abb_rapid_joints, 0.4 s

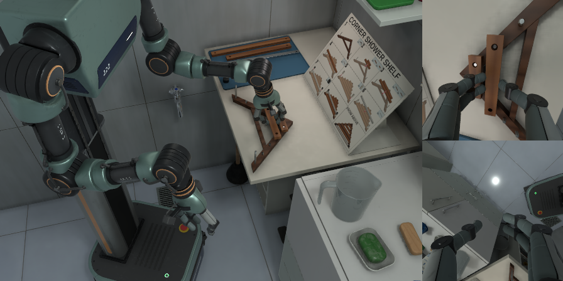R joints -10 2 127 -1 -103 -161, 398 -254 164, 24 -5 -97, -92 32 -25, 36, tips 0 -27 145, 12 26 147, -12 26 147. L joints 4 2 90 -5 -82 26, 487 276 39, 20 11 -97, -88 -42 -23, 20, tips 0 18 145, 12 -19 147, -12 -19 146. Torso joints 905. Base. Camera 605 -737 1098, -21 62 -75, 96 27 -5
T_ROB_R: MoveAbsJ [-9.9,1.6,127.3,-1.4,-103.2,-161.1], vmax, fine, tool0;
T_ROB_R: g_MoveTo 35.7;
T_ROB_R: Set_thumb [0.0,-26.8,145.1];
T_ROB_R: Set_index [11.5,26.0,146.6];
T_ROB_R: Set_middle [-11.5,26.0,146.6];
T_ROB_L: MoveAbsJ [4.0,1.9,89.8,-4.7,-82.1,25.9], vmax, fine, tool0;
T_ROB_L: g_MoveTo 19.8;
T_ROB_L: Set_thumb [0.0,17.8,144.5];
T_ROB_L: Set_index [11.5,-19.0,146.6];
T_ROB_L: Set_middle [-11.5,-19.2,146.3];
Set_torso [904.7];
Set_base [0.0,0.0,0.0];

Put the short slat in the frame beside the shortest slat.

T_ROB_R: MoveAbsJ [-9.8,1.6,127.3,-1.5,-103.2,-161.2], vmax, fine, tool0;
T_ROB_R: g_MoveTo 36.0;
T_ROB_R: Set_thumb [0.0,-27.1,145.2];
T_ROB_R: Set_index [11.5,25.9,146.1];
T_ROB_R: Set_middle [-11.5,25.9,146.1];
T_ROB_L: MoveAbsJ [5.2,2.5,89.5,-3.0,-84.6,25.7], vmax, fine, tool0;
T_ROB_L: g_MoveTo 25.7;
T_ROB_L: Set_thumb [0.0,21.4,144.8];
T_ROB_L: Set_index [11.5,-22.6,147.1];
T_ROB_L: Set_middle [-11.5,-23.1,146.8];
